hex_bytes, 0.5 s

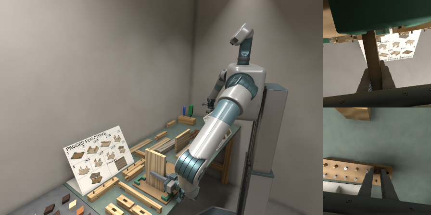R 534 776 1902, 0 100 0, 60 0 80, 20. L -41 708 938, -80 -1 60, -60 0 -80, 18. Base. Camera 823, 0 31 95, 100 -1 0

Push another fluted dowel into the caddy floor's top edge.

7FB8047F7800800800F42800800800800800800FF9800800800
